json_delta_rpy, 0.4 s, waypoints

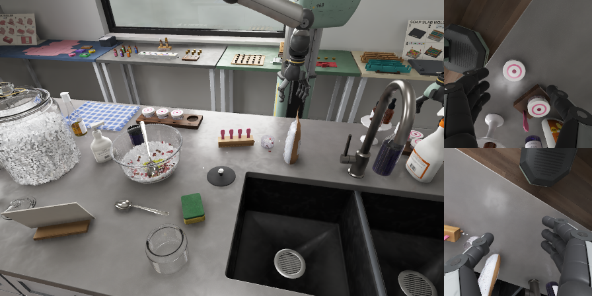R 398 -243 1057, 0 0 -100, -22 98 0, 78, tips 0 -50 145, 23 46 147, 0 46 147, -23 47 147. L 600 265 1011, -1 1 -100, 97 26 0, 94, tips 0 56 145, 23 -54 147, 0 -55 147, -23 -54 147. Base. Camera 1388 -690 1597, -78 10 -62, 15 99 -3

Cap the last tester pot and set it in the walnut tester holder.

{"right": {"position": {"x": -0.2, "y": -0.1, "z": 0.1}, "thumb": {"thumb_x": 0.0, "thumb_y": 0.4, "thumb_z": 0.0}, "index": {"index_x": 0.0, "index_y": -0.3, "index_z": -0.1}, "middle": {"middle_x": 0.0, "middle_y": 0.4, "middle_z": 0.0}, "ring": {"ring_x": 0.0, "ring_y": -0.4, "ring_z": -0.2}}, "left": {"position": {"x": -1.4, "y": -1.6, "z": -7.8}, "grip": 0.70, "thumb": {"thumb_x": 0.0, "thumb_y": -6.0, "thumb_z": 0.0}, "index": {"index_x": 0.0, "index_y": 3.0, "index_z": 0.0}, "middle": {"middle_x": 0.0, "middle_y": 3.0, "middle_z": 0.0}, "ring": {"ring_x": 0.0, "ring_y": 3.0, "ring_z": 0.0}}, "base": {"forward": 0.0, "left": -0.3, "turn_left": 0.0}}
